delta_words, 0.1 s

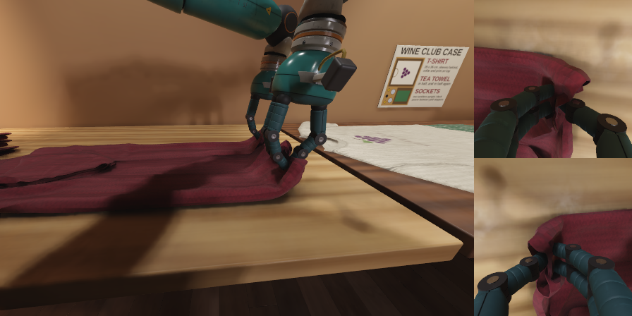R 80 98 243, -14 99 -1, -99 -14 -9, 1, tips 0 -13 145, 12 5 147, -12 5 147. L 63 98 420, -13 99 -2, 99 13 9, 1, tips 0 12 145, 12 -5 147, -12 -6 147. Base. Head 15 22. Camera 151, 0 37 93, 100 0 0

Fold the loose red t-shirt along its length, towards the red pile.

R left 12 up 20 near 1 tipright 2 close 1t500528485i500478488m500478487 L left 11 up 20 tipright 2 close 1t500472484i500523487m500522488 B500500500
